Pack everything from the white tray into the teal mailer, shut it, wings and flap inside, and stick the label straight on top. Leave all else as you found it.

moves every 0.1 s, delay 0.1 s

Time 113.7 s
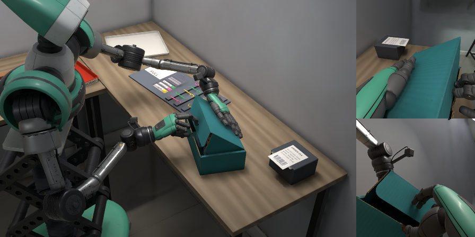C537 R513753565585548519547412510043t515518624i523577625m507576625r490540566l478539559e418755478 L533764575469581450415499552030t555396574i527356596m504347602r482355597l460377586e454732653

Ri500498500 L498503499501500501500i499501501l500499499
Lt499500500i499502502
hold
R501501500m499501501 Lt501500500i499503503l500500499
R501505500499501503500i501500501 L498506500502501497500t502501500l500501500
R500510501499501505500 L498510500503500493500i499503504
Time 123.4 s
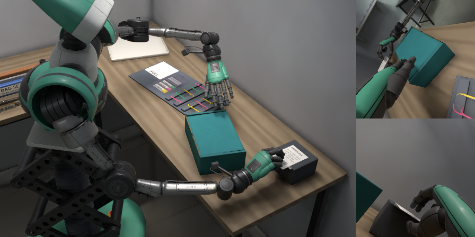C537 R584761532576547546540412524026t515527624i524567625m507567625r490540566l479539559e457752501 L540755620519598504492497600029t556396574i527357597m504347602r483355597l460378585e460715682

Rt500503500i500497500m500497500
Rt500505500i500495500m500495500
Rt500505500i500495500m500495500
Rt500504500i500495500m500495500
Rt500504500i500495500m500495500
Rt499504500i500495500m500495500
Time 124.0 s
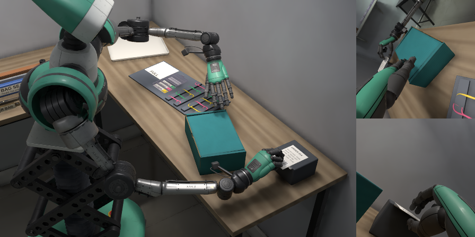C537 R584761532576547546540412524013t516532624i524561625m507561625r490540566l479539559e457752501 L540755620519598504492497600029t556396574i527357597m504347602r483355597l460378585e460715682

Rt499504500i500495500m500495500
Rt500504500i500495500m500495500
Rt500505500i500494500m500495500
Rt500505500i500495500m500495500
Rt500505500i500499500m500499500
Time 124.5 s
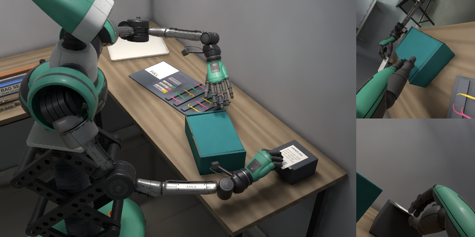C537 R584760531576547546540411524001t515537625i524554626m507554626r490540566l479539559e457752501 L540755620519598504492497600029t556396574i527357597m504347602r483355597l460378585e460715682

Rt500504499i499497499m499497499
Rt501509497i498494498m499495497r500500498l500500499
Rt501513495i498491497m499492496r500500497l501500497
Rt502514495r500500497
Rt502512495r500500497l501501497
